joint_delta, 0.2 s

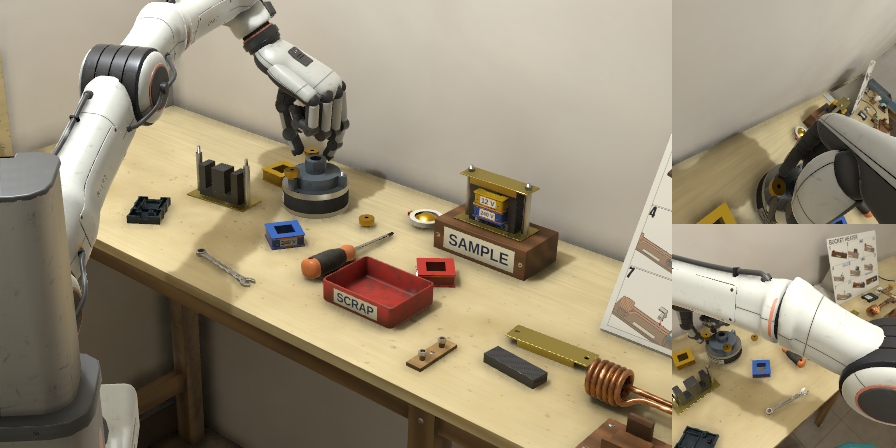R joints 20 55 37 -72 110 61, 712 -377 88, 2 0 -100, -42 -91 -1, 17, tips 21 39 176, 21 95 178, 9 60 101, -14 57 93, -30 55 84. Torso joints 371. Base. Camera -1066 -263 799, 90 -8 -43, -8 -100 1

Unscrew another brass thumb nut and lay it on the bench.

R500543426465570465499t500500500i500499500m500500503r500500501l500500500 B500500500
